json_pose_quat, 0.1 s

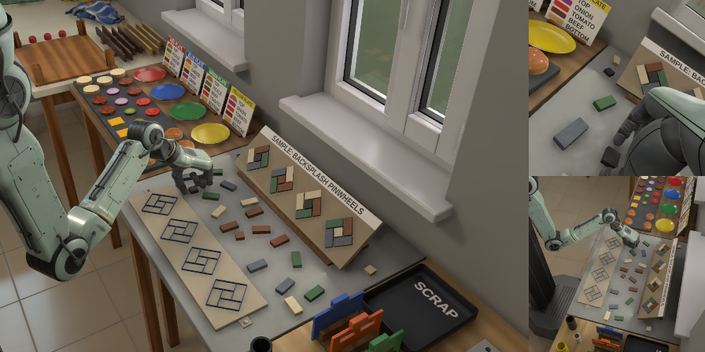R 521 213 19, 1 7 -100, 100 -5 1, 20, tips 19 28 149, 20 83 150, 8 52 89, -13 48 80. Base. Camera 51 -879 930, 44 67 -60, 84 -53 1
{"arm": {"position": [0.521, 0.213, 0.019], "rotation": [0.022, -0.725, -0.688, -0.029], "gripper": 0.020, "thumb": [0.019, 0.028, 0.149], "index": [0.020, 0.083, 0.150], "middle": [0.008, 0.052, 0.089], "ring": [-0.013, 0.048, 0.080]}, "base": [0.000, 0.000, 0.000]}

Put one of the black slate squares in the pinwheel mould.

{"arm": {"position": [0.521, 0.212, 0.014], "rotation": [0.020, -0.725, -0.688, -0.028], "gripper": 0.019, "thumb": [0.020, 0.029, 0.149], "index": [0.019, 0.083, 0.150], "middle": [0.008, 0.052, 0.090]}}
